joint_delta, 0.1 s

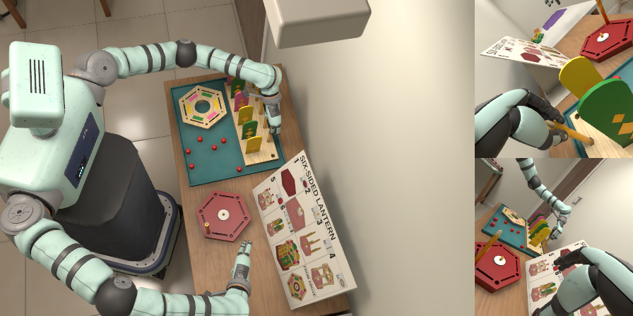R joints 101 47 -127 58 -142 -73 -87, 584 -161 200, -3 32 -95, 7 94 32, 81, tips 13 -10 103, 18 89 104, 3 90 105. L joints 48 52 -27 69 109 -82 -23, 584 314 128, 0 0 -100, -57 82 0, 7, tips 13 -30 105, 20 -49 106, 5 -49 105. Torso joints 268. Base. Camera 601 -368 1439, -7 38 -92, 97 23 2

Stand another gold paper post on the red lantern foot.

Rt500500500i500500500 L514513499515513483525497t500498499i500501500m500500500 B500500500
